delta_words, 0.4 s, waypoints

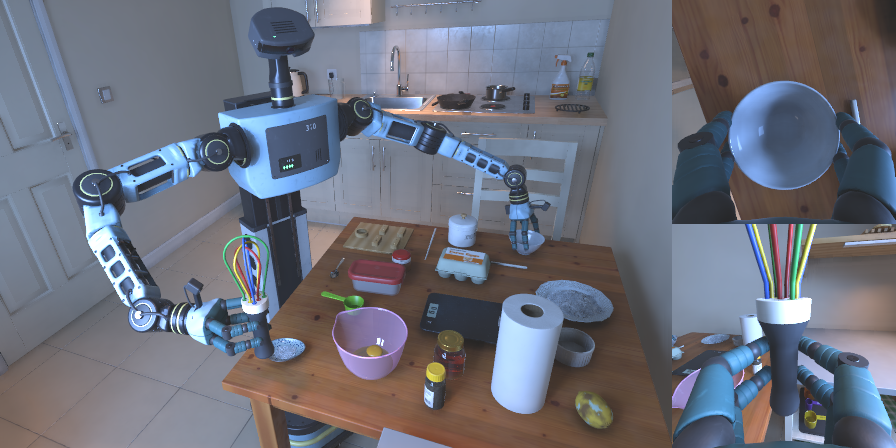R -173 506 604, 98 0 -22, -22 0 -98, 21, tips 19 -19 130, 19 19 130, -19 19 130, -19 -18 130. L 596 736 1257, 22 96 -17, -62 0 -78, 104, tips 18 60 131, 19 -61 132, -19 -61 132, -19 60 132. Base. Camera 788, -3 45 89, 100 7 0

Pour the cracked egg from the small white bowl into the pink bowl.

R right 0 close 15t500528486i500456467m501456468r500543469 L right 0 tipaway 0 close 15t500489503i501518504m501517504r501484504 B500500500
